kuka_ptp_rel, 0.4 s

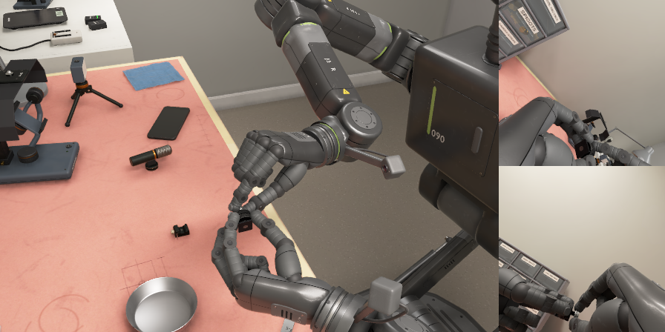R joints 126 7 -113 104 15 -76 118, 585 104 221, 81 22 -54, 54 9 84, 1, tips 15 35 124, 16 58 126, 7 45 63, -10 43 56, -22 42 50. L joints 59 44 -37 90 130 -35 43, 594 129 215, -11 -97 23, -98 14 11, 14, tips 14 -31 124, 24 -58 126, 7 -61 125, -10 -43 56, -22 -42 51. Torso joints 209. Camera 771 526 616, -34 -74 -58, -91 42 0

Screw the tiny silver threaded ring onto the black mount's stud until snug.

R: GRIP(9.9)
R: SET_thumb({thumb_x -0.2, thumb_y -4.8, thumb_z 0.0})
R: SET_index({index_x -1.0, index_y 5.5, index_z -1.1})
R: SET_middle({middle_x 0.1, middle_y -0.8, middle_z 4.6})
R: SET_ring({ring_x 0.1, ring_y -2.2, ring_z 6.1})
R: SET_little({little_x 0.6, little_y -2.1, little_z 6.6})
L: GRIP(0.2)
